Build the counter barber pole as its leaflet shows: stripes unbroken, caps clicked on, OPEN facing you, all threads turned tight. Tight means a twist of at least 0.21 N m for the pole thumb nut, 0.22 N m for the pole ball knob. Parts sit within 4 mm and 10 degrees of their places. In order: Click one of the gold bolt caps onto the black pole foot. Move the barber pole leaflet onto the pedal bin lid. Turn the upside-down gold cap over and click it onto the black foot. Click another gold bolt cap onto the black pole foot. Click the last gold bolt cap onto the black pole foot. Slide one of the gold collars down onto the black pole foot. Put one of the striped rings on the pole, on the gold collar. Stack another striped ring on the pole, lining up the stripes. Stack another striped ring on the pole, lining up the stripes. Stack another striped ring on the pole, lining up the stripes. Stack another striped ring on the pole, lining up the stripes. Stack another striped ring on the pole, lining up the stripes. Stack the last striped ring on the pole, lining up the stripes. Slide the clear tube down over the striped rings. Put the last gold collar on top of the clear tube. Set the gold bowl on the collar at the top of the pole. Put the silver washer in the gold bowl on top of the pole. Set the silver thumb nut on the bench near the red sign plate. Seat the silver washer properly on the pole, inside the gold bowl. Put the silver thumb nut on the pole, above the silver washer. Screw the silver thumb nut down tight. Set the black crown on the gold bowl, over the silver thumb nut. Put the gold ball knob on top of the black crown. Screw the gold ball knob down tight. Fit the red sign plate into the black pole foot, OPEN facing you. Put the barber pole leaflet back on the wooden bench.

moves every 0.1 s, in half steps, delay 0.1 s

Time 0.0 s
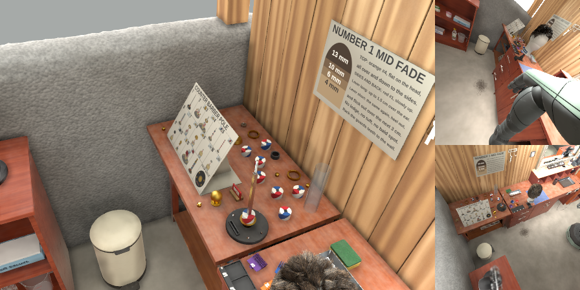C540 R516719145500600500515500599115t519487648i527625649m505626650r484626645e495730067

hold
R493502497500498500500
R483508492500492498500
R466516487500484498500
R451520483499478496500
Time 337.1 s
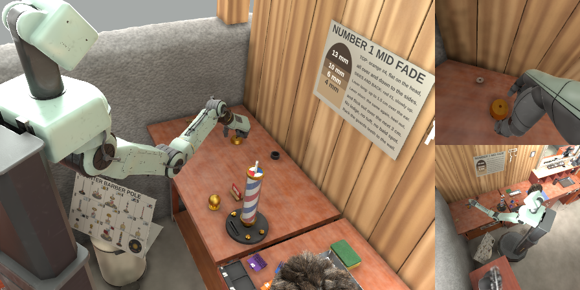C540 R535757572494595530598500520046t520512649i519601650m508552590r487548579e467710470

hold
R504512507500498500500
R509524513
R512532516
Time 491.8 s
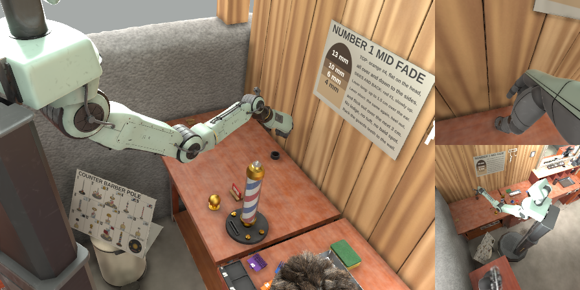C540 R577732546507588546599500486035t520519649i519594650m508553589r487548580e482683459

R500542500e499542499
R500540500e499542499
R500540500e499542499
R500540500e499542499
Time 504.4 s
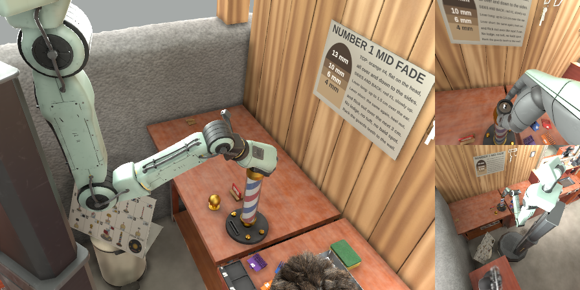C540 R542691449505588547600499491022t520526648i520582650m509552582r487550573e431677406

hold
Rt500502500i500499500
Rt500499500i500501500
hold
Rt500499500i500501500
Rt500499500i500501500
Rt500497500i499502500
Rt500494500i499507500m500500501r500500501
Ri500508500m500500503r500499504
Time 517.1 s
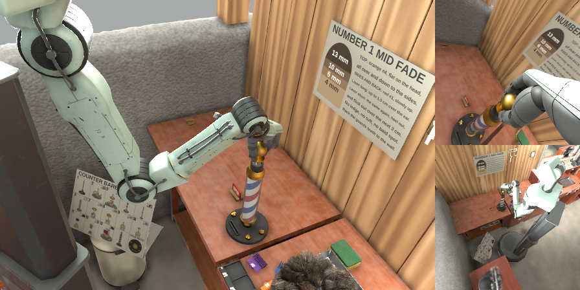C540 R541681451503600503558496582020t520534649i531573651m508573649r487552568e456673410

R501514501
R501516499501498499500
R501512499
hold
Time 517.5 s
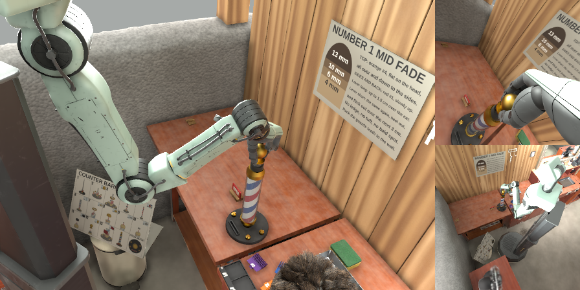C540 R542683451503600504557495582020t520534649i531573651m508573649r487552568e455673409

hold
hold
R500504500
R500506500
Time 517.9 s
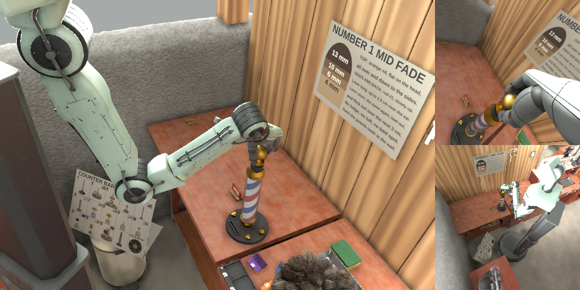C540 R542684451503600504557495582020t520534649i531573651m508573649r487552568e455673409

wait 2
R501502501t501509498i499494498m500497499
Rt500503500i500498500m500499500
Rt500499500i500501500m500501500
hold
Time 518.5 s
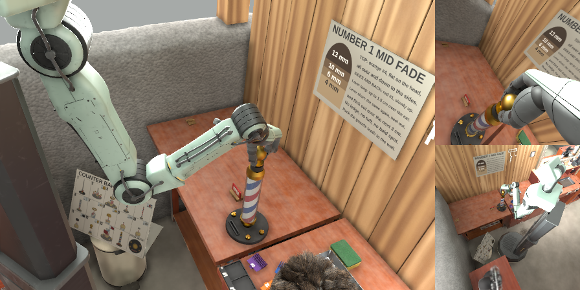C540 R542684451503600504557495582022t520533649i532574651m508574650r487552568e454674409

Ri500501500m500501500
Rt500499500i500501500m500501500
Rt500498500i500503500m500504500
Rt500494500i499508500m500509500r500498503
Rt500490499i499511499m500511500r500497507
Rt500488499i499512499m500511500r500497508
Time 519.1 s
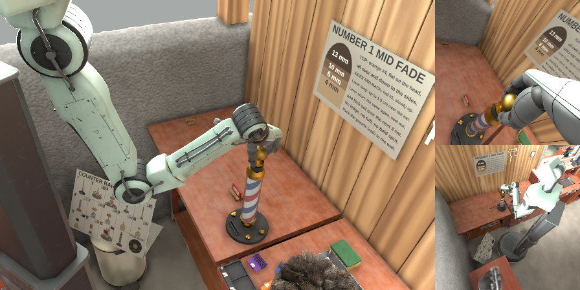C540 R542685451503600504557495582033t520528649i531581651m508581649r487551569e454674409

Rt500490499i500511499m500511500r500499507
Rt499494500i500508500m500509500r500499505
Rt500498500
Rt500501500r500500502
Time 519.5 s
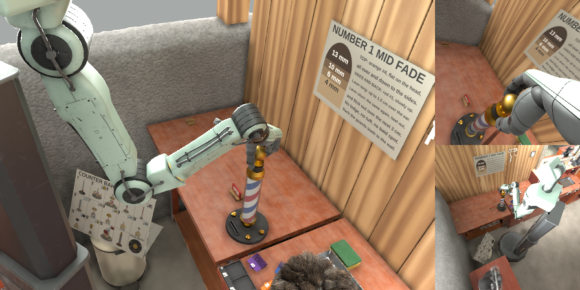C540 R542685451503600504557495582058t520516648i531594650m508594649r487548578e454674409

R500498500
R500486500497500503500
R501476501496500504500
R501474501494500503500
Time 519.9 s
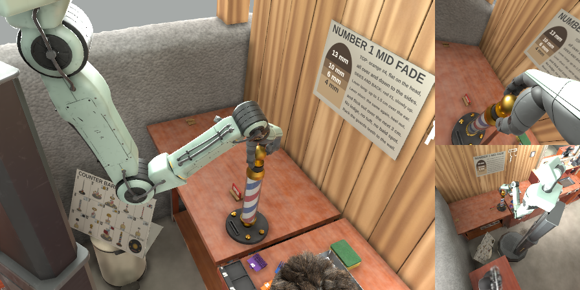C540 R542682451502600502557497582058t520518648i531594650m508595649r487549580e457673410

R501476501494498503500
R501486501
hold
hold
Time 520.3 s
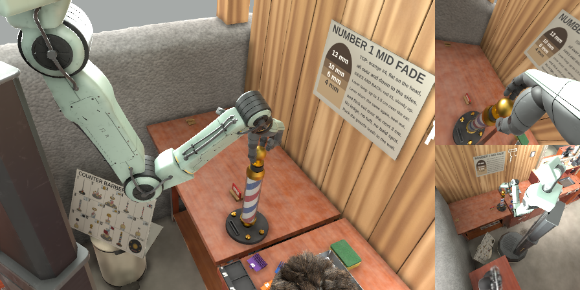C540 R542679451501600500556500583058t520518648i531594650m508595649r487549580e460672411

Rt500502500i500498500m500499500
Ri500499500m500500501
Rt500505500i500498500m500498500r500500499
Rt500501501m500499500r500499500
Rr500500501
Rt500504500i500498500m500498500r500500499
R494500503t500501500i500499500r500501500
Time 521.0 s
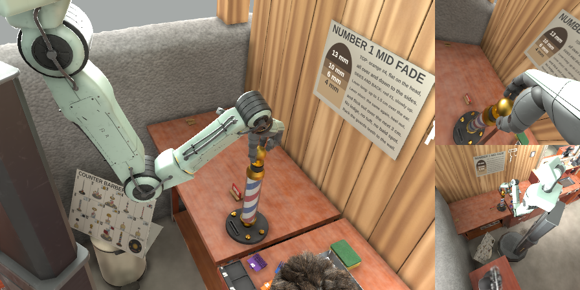C540 R542679451500600500556500583052t520521649i531592650m508593650r487548580e460672411

R478500518
R461500528t500499500r500500501
R456498506
R464498479
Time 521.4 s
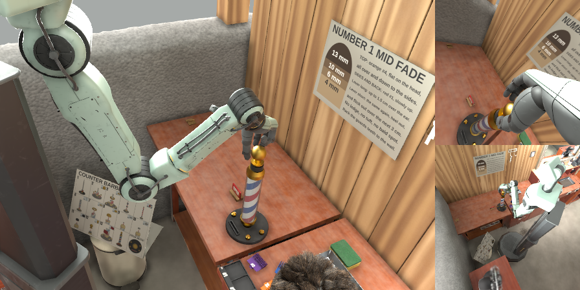C540 R536679454501600500556500583051t520521649i531591650m508592650r487549580e457673411

R491500478
R517502489
R537502487m499495499
R546502476m499494499
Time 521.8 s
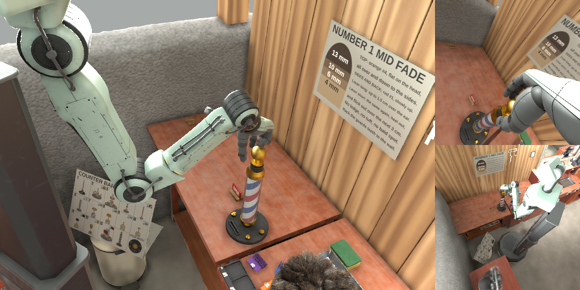C540 R537679451501600500556499583053t520521649i531591650m509596650r487549580e456673410

R545500466500500500500
R540500463m499494499
R525498466500500500500
R514500476i499494500m500501501
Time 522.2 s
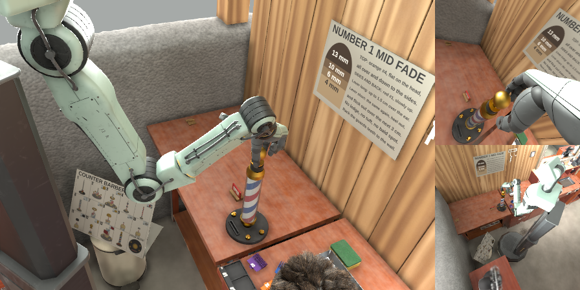C540 R545679445500600500556499583053t520521649i531596650m508590649r487549580e461672409

R518500522
R522498562i500492499m501502500
R503498550499498499500i500498500
R478500520i500501500
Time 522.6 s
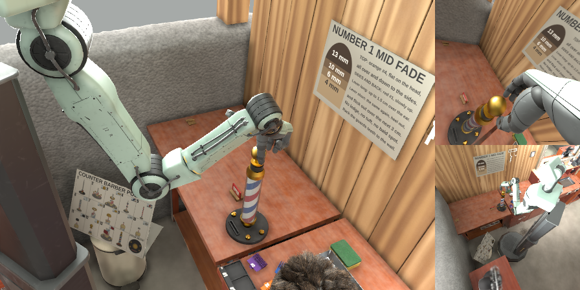C540 R548679451500600500555500583054t517517649i531589650m508591650r487549580e465670411

R467500512i500502500
R465500519t505505500
R473500530t506507500i500501500
R481500532t506508500
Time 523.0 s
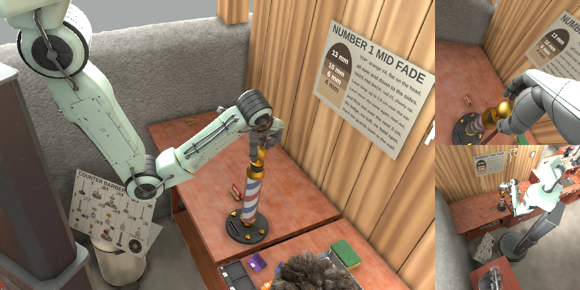C540 R541679453501600500555500583057t517515649i531591650m509592650r487549580e461671411

R465502497501498501500t504510499
R450502461t502510499
R472500464t499502500
R505498485t498497500
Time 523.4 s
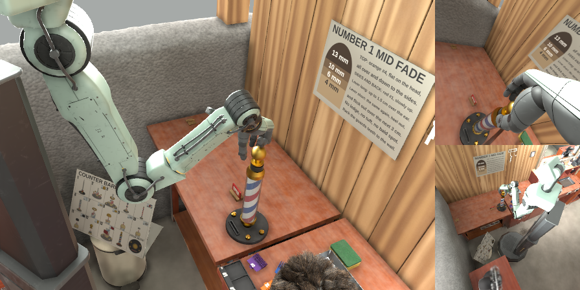C540 R534679451501600501554499584050t522525648i531592650m509596650r487549580e454674410

R533500488
R547502480499500501500t498497500m498494499
R551502469m498493499
R542500463500500500500m499493499
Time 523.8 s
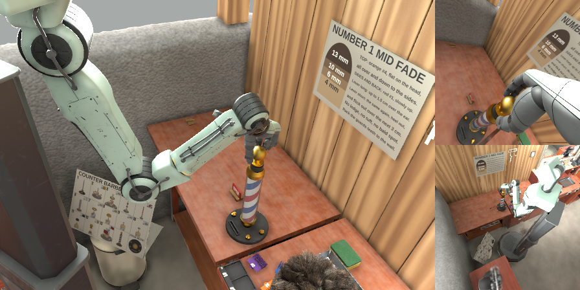C540 R542680448500600500554500584053t520521648i531594650m508592650r487549580e460672409

R525496466m500498500
R513496479i499495499m500501500
R516498523i499493499
R521498560i500493499m500502500
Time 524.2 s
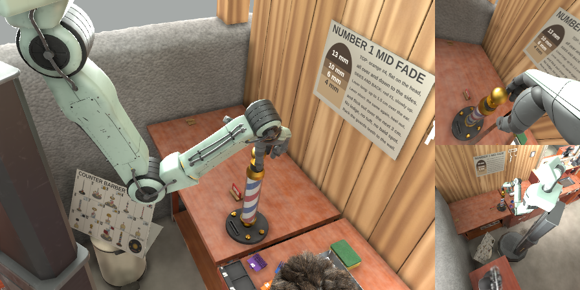C540 R546679444500600500554500584052t519521648i531594650m508590650r487549580e463671408

R503500550499498499500i500498500
R480500519i500501500
R466500510t503504500
R464500517t506505500
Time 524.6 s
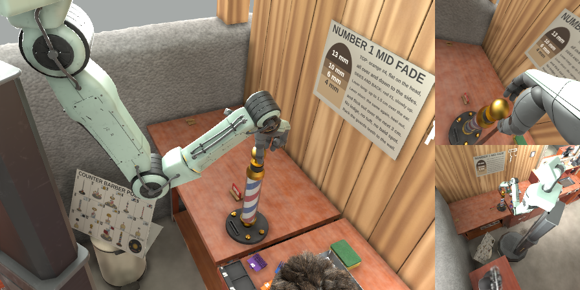C540 R546679452500600499553500585055t515517648i530591649m508592650r487549580e464670411

R472500529t507506500
R479500530t506508500
R465502497500498500500t504510500
R450502461t501510500
